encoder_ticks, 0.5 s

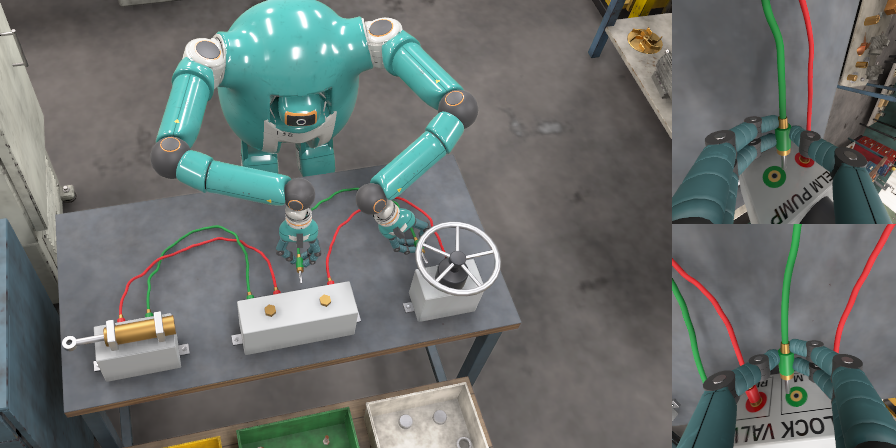R joints 104 47 -75 91 89 -87 -16, 535 -83 88, 11 -1 -99, 12 99 1, 9, tips 0 -12 144, 12 13 146, -12 16 146. L joints 112 46 -97 89 83 -101 -26, 538 219 81, 9 57 -82, -2 82 57, 9, tips 0 13 144, 12 -12 146, -12 -14 146. Torso joints 447. Base. Camera 1471 -299 1681, -53 17 -83, 22 97 6
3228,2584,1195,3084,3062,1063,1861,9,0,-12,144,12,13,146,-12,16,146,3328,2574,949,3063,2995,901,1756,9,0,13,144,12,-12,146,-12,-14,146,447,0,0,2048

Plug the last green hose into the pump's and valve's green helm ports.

3207,2571,1190,3061,3044,1089,1775,0,0,17,126,12,-12,133,-12,-9,134,3315,2556,935,3055,2968,911,1727,0,0,-16,127,12,11,134,-12,12,134,447,0,0,2048
